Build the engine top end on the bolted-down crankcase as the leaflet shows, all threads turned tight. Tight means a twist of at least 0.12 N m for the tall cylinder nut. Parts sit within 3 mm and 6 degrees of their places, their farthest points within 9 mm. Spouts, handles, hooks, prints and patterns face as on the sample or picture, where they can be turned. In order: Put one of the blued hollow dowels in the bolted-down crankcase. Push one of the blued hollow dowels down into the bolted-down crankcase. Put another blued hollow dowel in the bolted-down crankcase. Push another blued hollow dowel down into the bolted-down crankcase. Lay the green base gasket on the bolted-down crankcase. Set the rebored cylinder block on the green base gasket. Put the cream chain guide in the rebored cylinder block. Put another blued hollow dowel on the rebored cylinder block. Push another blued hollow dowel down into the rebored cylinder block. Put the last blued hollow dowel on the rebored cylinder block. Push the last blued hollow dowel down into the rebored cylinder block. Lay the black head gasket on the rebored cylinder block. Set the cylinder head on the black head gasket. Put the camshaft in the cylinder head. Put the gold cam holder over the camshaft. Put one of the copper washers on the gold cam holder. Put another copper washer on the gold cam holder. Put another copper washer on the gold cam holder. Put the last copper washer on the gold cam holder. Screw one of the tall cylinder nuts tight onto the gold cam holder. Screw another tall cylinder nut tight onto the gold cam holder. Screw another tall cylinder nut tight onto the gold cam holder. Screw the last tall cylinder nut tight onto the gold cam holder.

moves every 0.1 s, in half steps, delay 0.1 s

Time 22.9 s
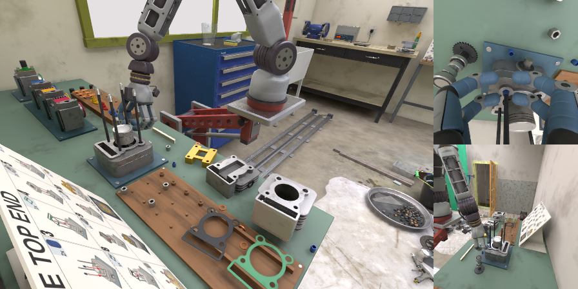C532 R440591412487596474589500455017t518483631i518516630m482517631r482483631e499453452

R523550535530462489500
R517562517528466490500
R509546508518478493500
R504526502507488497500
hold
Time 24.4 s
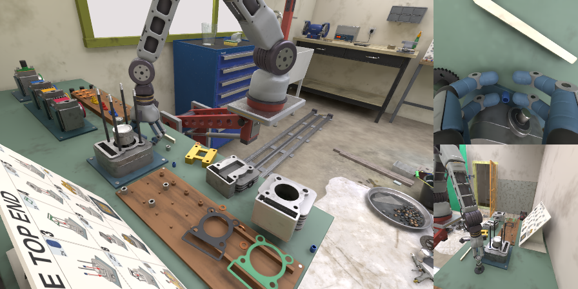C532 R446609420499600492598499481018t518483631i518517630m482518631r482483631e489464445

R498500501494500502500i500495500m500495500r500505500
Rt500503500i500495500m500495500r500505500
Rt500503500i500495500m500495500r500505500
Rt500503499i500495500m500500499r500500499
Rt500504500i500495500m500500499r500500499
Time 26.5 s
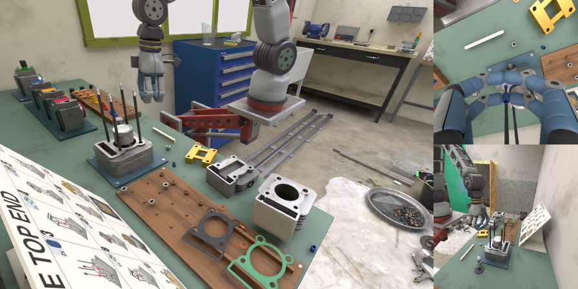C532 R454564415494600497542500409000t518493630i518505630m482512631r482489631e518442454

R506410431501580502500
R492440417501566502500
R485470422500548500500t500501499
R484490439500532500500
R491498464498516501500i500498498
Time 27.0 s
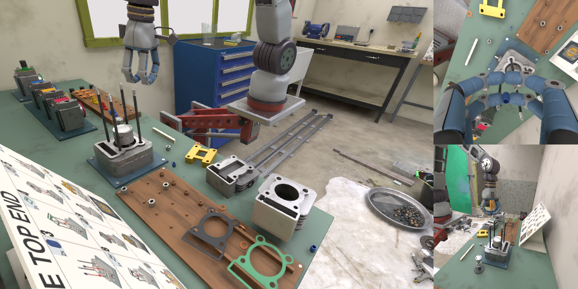C532 R454547397492600502486501401000t518492630i518505630m482512631r482489631e524440450

R496500483498506501500
hold
Ri500498499
hold
R500502500
R500510500
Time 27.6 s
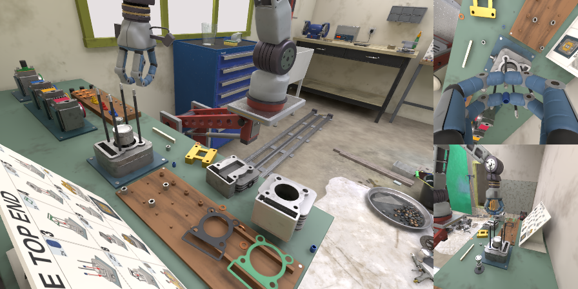C532 R453547394492600502481500402000t518492630i518505630m482512631r482489631e522442448

R500518500501500502500
R500522500
R500520500
R500518500
R500514500
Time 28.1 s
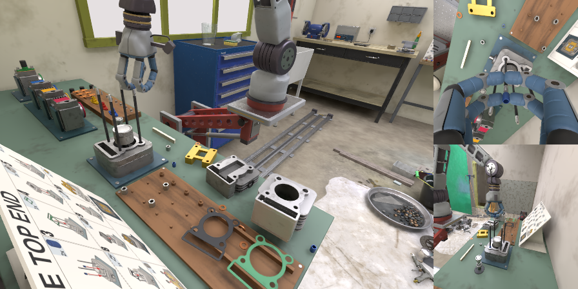C532 R453551394491600502481501402000t518492630i518505630m482512631r482489631e521442447

R500512500
R500510500
hold
hold
hold
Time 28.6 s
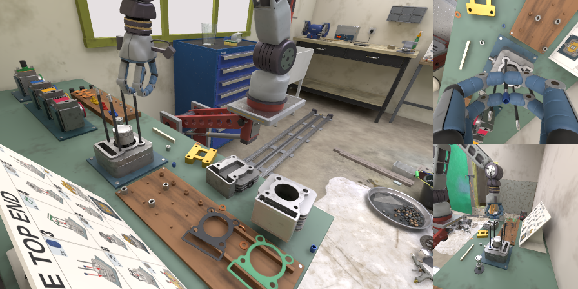C532 R453554394491600502481501402000t518492630i518505630m482512631r482489631e521443446

R500510500i500497499
R500518500
R500528500
R500532500
R500532500
R501526502
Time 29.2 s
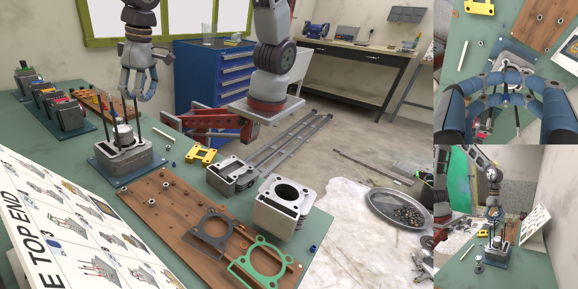C532 R453558394491600502481501402000t518492630i518505630m482511631r482489631e519444444

R500516500
hold
R500502500
hold
hold
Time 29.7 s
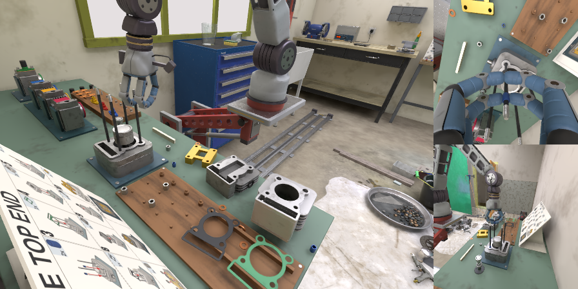C532 R453562394491600502481501402000t518492630i518505630m482512631r482489631e518445443

hold
R500498500500500497500t500500499i500499499m500497499r500503499
R500498500498500494500t500496500i500505500m500500499r500499499
R500498500498500494500t500491501i500511501m500504500r500495500
Rt500491501i500512501m500506500r500494500
Rm500506500
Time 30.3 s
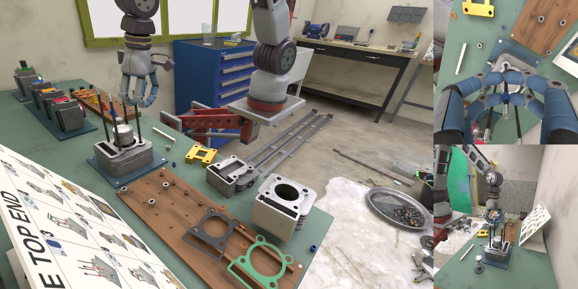C532 R453562394494600501481500402004t518488630i518509630m482513631r482487630e517445443

Rt500498500m500503500
hold
hold
hold
R500492500
R500486500501500504500
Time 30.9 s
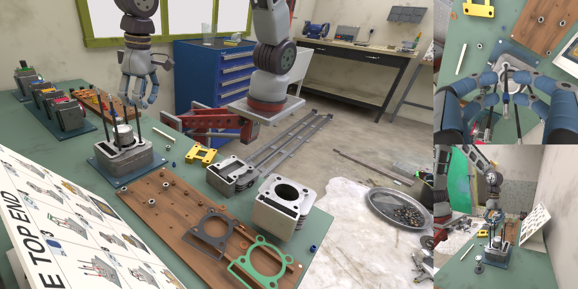C532 R453562394494600501481500402019t518483631i518518631m482518631r482482631e517445443

R500482500505500519500
R500484500506500533500
R500488500506500533500
R498492501505500525500t500503500i500498500m500498500r500502500
R499500498503500513500t500506500i500494500m500495500r500505500
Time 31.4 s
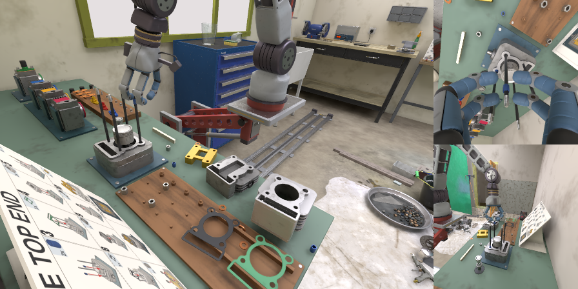C532 R452558394475597505481501402019t518483631i518518631m482518631r482482631e523442445

R500502500t500506500m500495500r500505500
R500504500i500494500m500495500r500505500
Rt500503500i500494500m500495500r500506500
Rt500503500i500494500m500495500r500505500
Rt500503500i500494500m500495500r500506500
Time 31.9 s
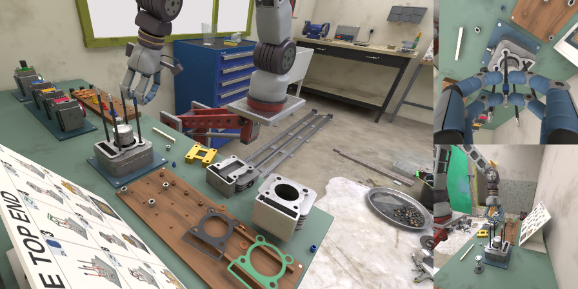C532 R452558394472596506481501402004t518490631i518510631m482511631r482489631e524442444

Rt500504500i500495499m500500499r500500499
Rt500504500r500500499
Rt500502500i500499499m500498499r500502499
Rt500501498i500496497m500494498r500506497
Rt500500498
R500502500m500495498
R500508500
R500512500r500505498
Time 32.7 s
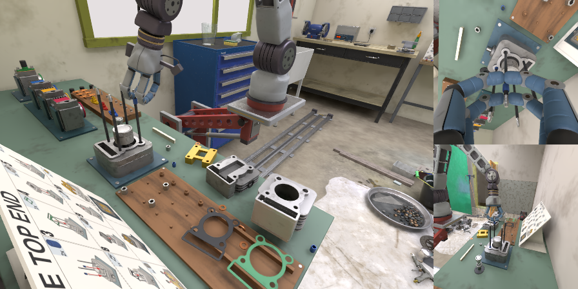C532 R452558394472596506481501402000t518492630i518505630m482510631r482490631e524442444

R500518500
R503528500i500497499
R503540500
R503548500
R501554502500500500500
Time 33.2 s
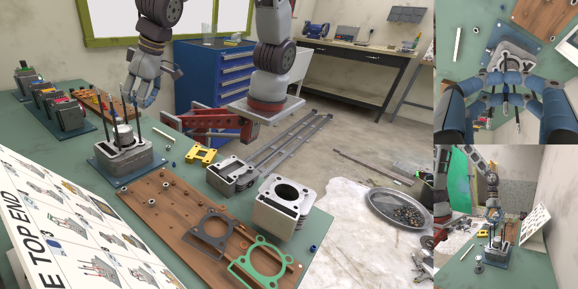C532 R452561394471596506481500402000t518492630i518505630m482509630r482491630e523443443

R501556502
R503556500
R502554499
R503554500
R503560500
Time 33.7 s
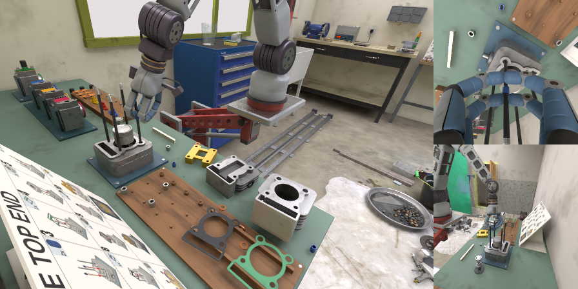C532 R452572394470595506481500402000t518492630i518505630m482509629r482490629e519446439

R503560500
R501562502
R501560502
R501556502
R503548500
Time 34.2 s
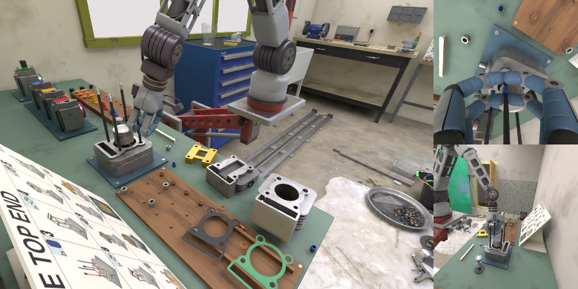C532 R452584394470595506481500402000t518492630i518505630m482509629r482490629e514451434

R503544500
R503540500
R501542502
R501546502
R501544502
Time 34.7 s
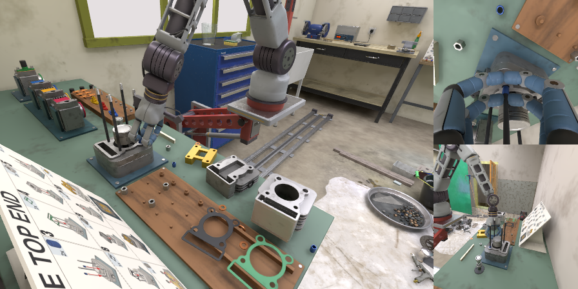C532 R452591394470595506481500402000t518492630i518505630m482509629r482490629e510455430

R503542500
R503544500
Rt500504498i500493496m500492500r500511500
Rt500508496i500488493m500488497r500516497
Ri500487492m500486497r500517496
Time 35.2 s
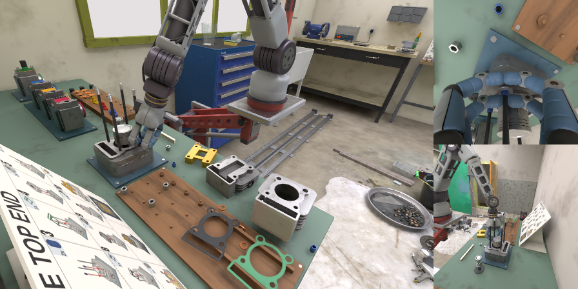C532 R452594394470595505481499402000t518492629i518504629m482509626r482489626e509457429

Rt500508496
R504536502i500488493m500487497r500517497
R504516502t500504498i500493496m500491500r500512499
R504498502t500497501i500504500m500500503r500502503
R504496502t500492502i500512501m500507504r500495504
R503498500t500491502m500508503r500493503
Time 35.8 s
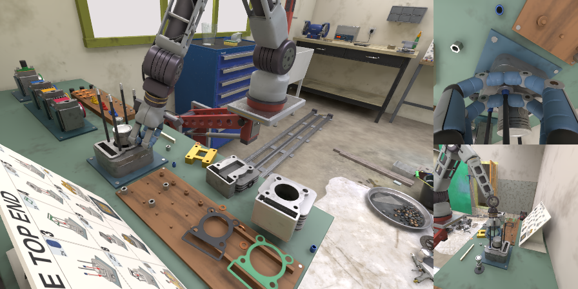C532 R452593394470595506481500402000t518492629i518504629m482509628r482490628e510456430

Rt500494501i500509502m500508502r500493502
R500500500m500504501r500496501
Rm500501500r500499500
Ri500501500
Rm500499500
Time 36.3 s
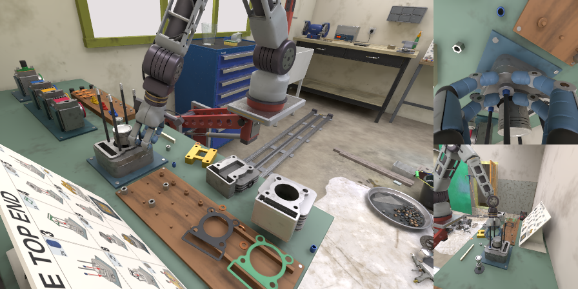C532 R452593395471596506481500402016t518484630i518516631m482517631r482483631e510456430

R507494499
R520484496
R540474486
R560468469499504498500
R576470444499508496500t500496500i500504500m500504500r500497500
R586482415497512493500t500493500i500507500m500507500r500493500
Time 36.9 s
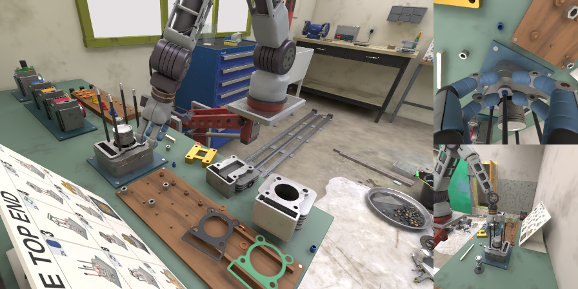C532 R458589393471595506481500402017t518484630i518516631m482517631r482483631e515453430

R588496393495516491500t500490501i500510500m500510500r500490500
R586504384492518491500t500489501i500511500m500511500r500489500
R582508382492520491500t500490501i500510501m500510501r500490501
R582512382493522488500
R581516381494524487500t500497500r500496500
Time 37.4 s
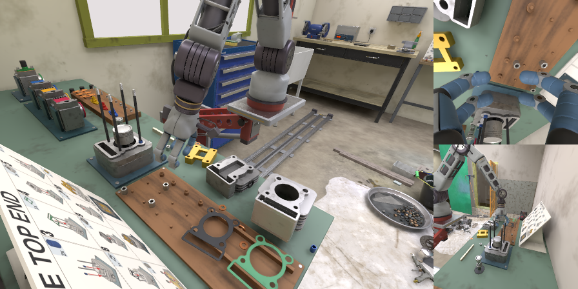C532 R481587367478597505467498406042t518470632i518528631m482529631r482471631e525455419

R579516382493524488500i500502500m500502500
R579518382494522489500
R581518383494522489500
R582522382496522488500
R582520385496522488500
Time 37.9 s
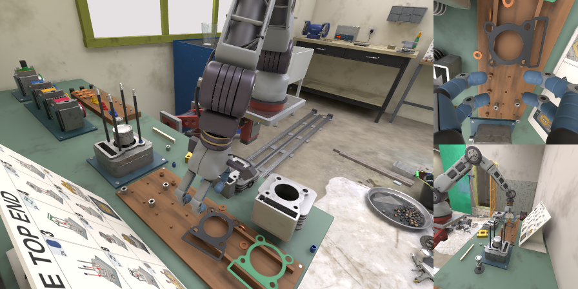C532 R501591337488599505449498414049t518467631i518532631m482532632r482467631e532467402

R581522388497518490500
R578520393497514493500
R566518410498510494500
R548512438496508495500
R526506466
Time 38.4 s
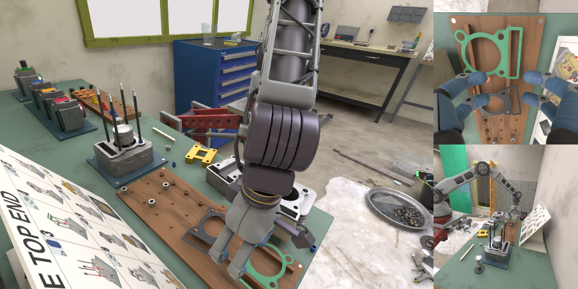C532 R521596310496600504436501423049t518467631i518532631m482533632r482467631e540485387

R511502486
hold
hold
hold
R500512500
